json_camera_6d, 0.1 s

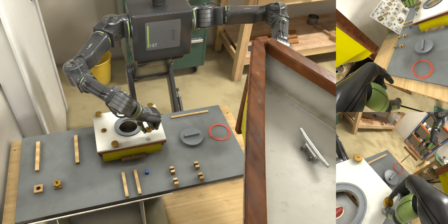R -72 64 1268, -1 72 70, 87 -33 35, 10, tips 15 29 124, 15 62 125, 7 45 63, -10 43 56, -22 41 51. L 361 -52 1348, -1 72 69, 54 -58 61, 22, tips 15 -21 124, 15 -73 125, 7 -43 74, -10 -40 66, -21 -39 60. Base. Camera 1095, 1 -71 -70
{"right": {"position": [-0.072, 0.064, 1.268], "rotation": [-0.485, -0.613, 0.624, 0.874, -0.334, 0.352], "gripper": 0.010, "thumb": [0.015, 0.029, 0.124], "index": [0.015, 0.062, 0.125], "middle": [0.007, 0.045, 0.063], "ring": [-0.010, 0.043, 0.056], "little": [-0.022, 0.041, 0.051]}, "left": {"position": [0.361, -0.052, 1.348], "rotation": [-0.844, -0.379, 0.380, 0.537, -0.583, 0.610], "gripper": 0.022, "thumb": [0.015, -0.021, 0.124], "index": [0.015, -0.073, 0.125], "middle": [0.007, -0.043, 0.074], "ring": [-0.010, -0.040, 0.066], "little": [-0.021, -0.039, 0.060]}, "base": [0.000, 0.000, 0.000]}

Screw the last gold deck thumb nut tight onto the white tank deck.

{"right": {"position": [-0.075, 0.076, 1.262], "rotation": [-0.485, -0.619, 0.618, 0.874, -0.331, 0.355], "gripper": 0.000, "thumb": [0.017, 0.044, 0.119], "index": [0.018, 0.046, 0.119], "middle": [0.007, 0.044, 0.063], "ring": [-0.010, 0.043, 0.056], "little": [-0.021, 0.041, 0.051]}, "left": {"position": [0.361, -0.052, 1.348], "rotation": [-0.844, -0.378, 0.381, 0.537, -0.583, 0.610], "gripper": 0.022, "thumb": [0.015, -0.020, 0.124], "index": [0.015, -0.073, 0.125], "middle": [0.007, -0.043, 0.074], "ring": [-0.010, -0.041, 0.065], "little": [-0.021, -0.039, 0.060]}, "base": [0.000, 0.000, 0.000]}
